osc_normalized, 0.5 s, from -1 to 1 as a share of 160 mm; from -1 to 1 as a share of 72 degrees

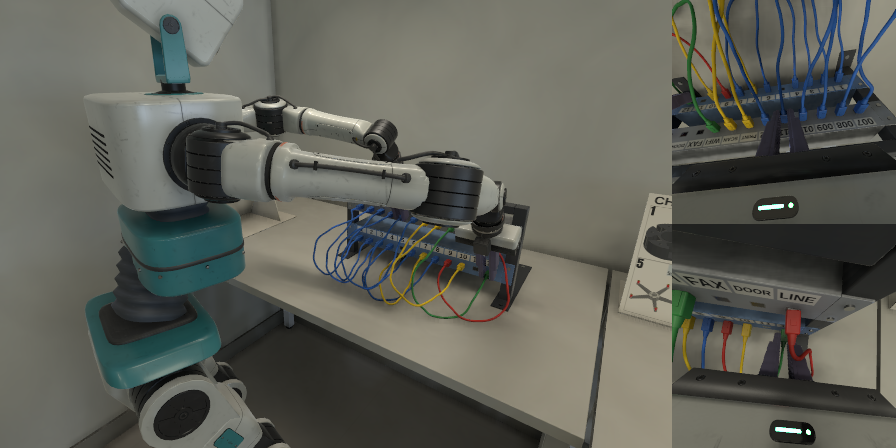R 648 -345 80, 45 13 -88, 26 -96 0, 13. L 586 -108 179, 48 13 -87, -26 97 0, 13. Base. Camera -152 -754 530, 58 73 -36, 78 -62 0

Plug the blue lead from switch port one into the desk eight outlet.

[-0.077, -0.016, -0.002, 0.003, 0.001, -0.001, 0.56, -0.002, -0.004, -0.001, 0.004, 0.000, -0.002, 0.58, 0.002, 0.000, 0.001]
